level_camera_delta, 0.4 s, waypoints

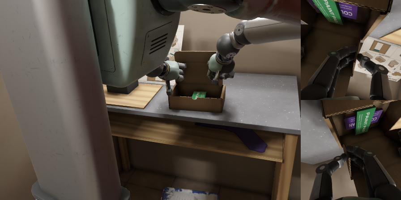R 227 459 1079, 0 73 68, -93 -26 27, 0, tips 0 -18 143, 23 -3 145, 0 -2 145, -23 12 144. L 74 460 1133, 43 47 77, -90 20 37, 0, tips 0 23 144, 23 6 144, 0 6 144, -23 -12 144. Base. Camera 594, -4 45 89, 100 9 0

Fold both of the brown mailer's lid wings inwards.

R496516490519500494500t500511496i500495498m500492496r500501500 L499512491518501495500t500491497i500504498m500504498r500499501 B500500500
